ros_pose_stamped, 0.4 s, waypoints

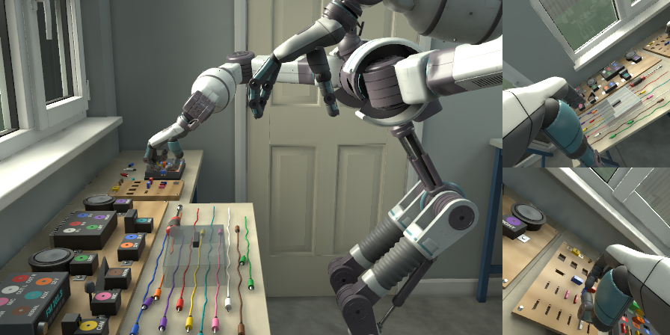R 743 -61 73, 5 -9 -99, 100 -3 6, 3, tips 24 40 134, 27 73 136, 9 55 83. L 362 582 369, 0 -1 -100, -100 0 0, 119, tips 22 14 152, 30 -130 154, 6 -130 154. Base. Camera 445 1503 487, 0 -97 -25, -100 0 0
right_pose: {position: {x: 0.7434, y: -0.0606, z: 0.0731}, orientation: {x: 0.717, y: 0.695, z: -0.013, w: 0.051}}
right_gripper: {position: 0.0030}
right_thumb: {thumb_x: 0.0243, thumb_y: 0.0405, thumb_z: 0.1337}
right_index: {index_x: 0.0272, index_y: 0.0727, index_z: 0.1358}
right_middle: {middle_x: 0.0088, middle_y: 0.0550, middle_z: 0.0833}
left_pose: {position: {x: 0.3618, y: 0.5820, z: 0.3691}, orientation: {x: 0.706, y: -0.709, z: 0.002, w: 0.002}}
left_gripper: {position: 0.1190}
left_thumb: {thumb_x: 0.0215, thumb_y: 0.0136, thumb_z: 0.1519}
left_index: {index_x: 0.0299, index_y: -0.1297, index_z: 0.1536}
left_middle: {middle_x: 0.0058, middle_y: -0.1302, middle_z: 0.1545}
base: {forward: 0.0000, left: 0.0000, turn_left: 0.000}

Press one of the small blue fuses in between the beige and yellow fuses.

right_pose: {position: {x: 0.7412, y: -0.1645, z: 0.0733}, orientation: {x: 0.718, y: 0.694, z: -0.014, w: 0.051}}
right_gripper: {position: 0.0000}
right_thumb: {thumb_x: 0.0253, thumb_y: 0.0505, thumb_z: 0.1297}
right_index: {index_x: 0.0282, index_y: 0.0627, index_z: 0.1309}
right_middle: {middle_x: 0.0088, middle_y: 0.0550, middle_z: 0.0803}
left_pose: {position: {x: 0.3619, y: 0.5819, z: 0.3693}, orientation: {x: 0.706, y: -0.709, z: 0.001, w: 0.002}}
base: {forward: 0.0000, left: -0.0001, turn_left: 0.000}
